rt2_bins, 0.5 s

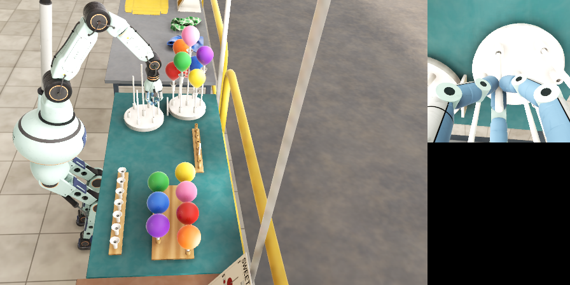R 418 70 170, 1 7 -100, -84 54 3, 3, tips 0 -9 146, 8 5 146, -9 5 146. Base. Camera 143 -1703 1435, 26 72 -65, 96 -27 8

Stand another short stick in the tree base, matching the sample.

0 128 130 123 128 128 128 255 128 128 128 128 128 128 128 128 128 128 128 128
